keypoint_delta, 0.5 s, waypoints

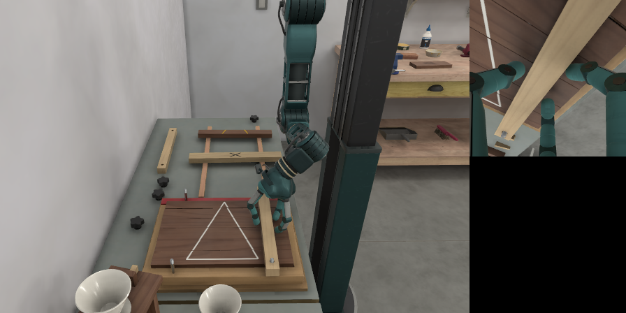R 96 660 745, -11 99 -12, 99 11 -1, 53, tips 0 -39 153, 28 16 152, -29 17 152. Base. Camera 739, 0 52 86, 100 1 0

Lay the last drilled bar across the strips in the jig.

R500492500496500500505501500t500502500i502501500m498501500 B500500500
